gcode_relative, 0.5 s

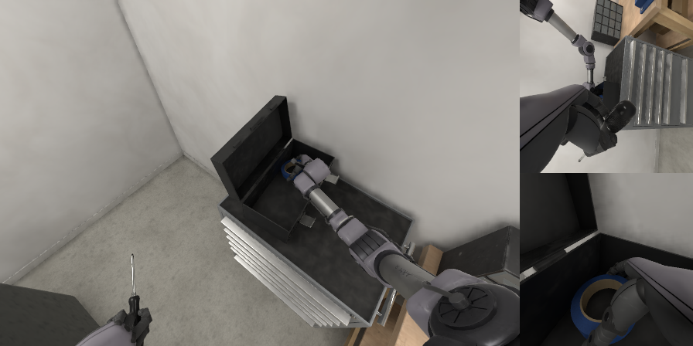R 565 -549 1004, 41 22 -89, 40 -92 -4, 96, tips 16 -15 122, 26 109 121, 5 109 122, -17 115 116, -42 110 98. L 414 162 1200, 56 -31 -77, 39 92 -8, 20, tips 15 -30 124, 22 -65 125, 5 -64 125, -12 -43 56, -28 -40 51. Base. Head -40 54. Camera 215 -47 1804, 44 -38 -81, -65 -76 0

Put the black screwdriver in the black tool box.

T1 G91 G1 X-0.1 Y0.1 Z-8.8 A0.0 B0.0 C0.0 S93.6
T2 G91 G1 X0.0 Y0.0 Z0.0 A0.0 B0.0 C0.0 S5.0
